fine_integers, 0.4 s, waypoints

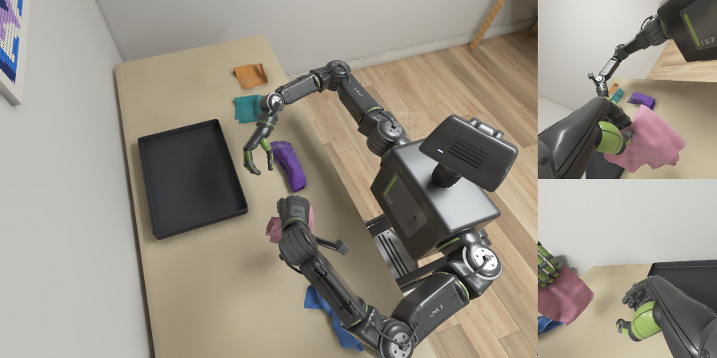R 438 -278 949, -6 82 -57, 99 11 6, 28, tips 15 26 124, 21 69 125, 4 69 125, -13 69 122, -27 71 109. L 427 -52 1022, 4 -24 -97, 47 86 -19, 0, tips 16 -45 121, 20 -60 125, 4 -58 124, -13 -53 122, -28 -56 109. Base. Camera 618 275 1835, -18 -49 -85, -94 33 0
43758,-27760,94887,-15144,-17511,-8615,2820,1487,2551,12449,2102,6858,12498,393,6883,12511,-1264,6918,12154,-2728,7148,10945,42667,-5221,102201,7329,29368,-3388,0,1643,-4477,12126,2013,-5958,12516,437,-5805,12444,-1272,-5346,12197,-2767,-5599,10940,0,0,0

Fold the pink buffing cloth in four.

43680,-27483,95204,-14655,-17785,-8359,2790,1493,2551,12419,2105,6852,12500,390,6876,12514,-1271,7041,12162,-2732,7161,10944,41830,-4812,103745,10593,27973,-3599,0,1671,-5414,11747,2013,-4902,12142,457,-5415,12256,-1272,-5394,12197,-2764,-5594,10941,10,2,-2
